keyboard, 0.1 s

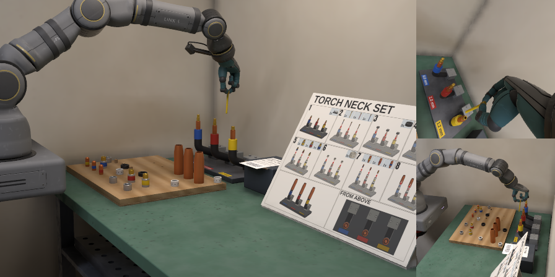R 60 157 1536, -1 100 -1, 59 1 81, 0, tips 15 29 90, 16 45 92, 6 38 52. Base. Camera 396, 0 18 98, 100 -1 0

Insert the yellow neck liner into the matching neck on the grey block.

> d2 f3 s1 x1
